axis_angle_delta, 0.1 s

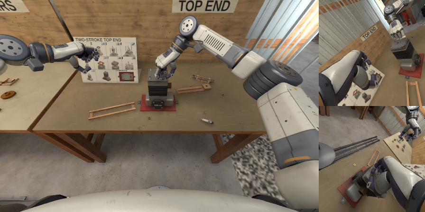R 586 -26 215, 0 0 -100, -35 94 0, 2, tips 18 34 106, 19 58 108, 7 44 65, -10 41 58, -21 40 53. L 581 280 292, 35 -36 -87, -61 62 -50, 20, tips 17 -22 106, 17 -71 108, 6 -43 74, -10 -40 66, -21 -39 59. Base. Head 0 50. Camera 127 1 564, 64 0 -77, 0 -100 0

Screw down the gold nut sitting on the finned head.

right position: 0.1 -0.2 0.0; rotation: 0.00 0.00 -1.00 25.7; gripper: 0.0; thumb: 0.1 0.6 -0.3; index: 0.1 -0.8 -0.4; middle: 0.0 0.1 -0.3; ring: 0.0 0.0 0.0; little: 0.0 0.0 0.0
left position: 0.0 -0.1 0.0; gripper: 2.0; thumb: 0.1 0.1 0.0; index: -0.1 -0.1 0.0; middle: 0.0 0.0 0.0; ring: 0.0 0.0 0.0; little: 0.0 0.0 0.0
head: -0.1 0.0
